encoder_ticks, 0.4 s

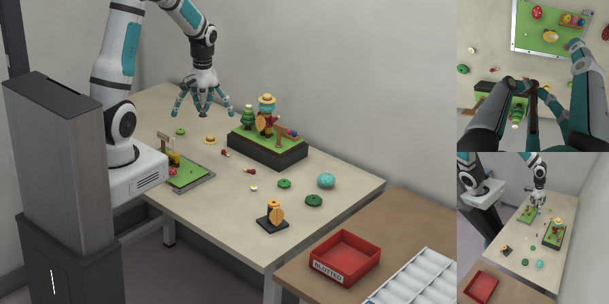R joints -13 17 116 0 46 -31, 511 110 199, 0 0 -100, 71 70 0, 13, tips 0 -14 146, 89 -29 145, 8 12 147, -9 12 147, -89 -29 145. Torso joints 710. Base. Camera -848 -1222 1176, 64 57 -51, 67 -74 2
1895,2244,3372,2050,2573,1694,13,0,-14,146,89,-29,145,8,12,147,-9,12,147,-89,-29,145,710,0,0,2048

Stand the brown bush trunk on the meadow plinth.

1907,2240,3532,2043,2422,1822,0,0,-5,141,89,-29,145,3,4,143,-4,5,142,-90,-29,145,710,0,0,2048
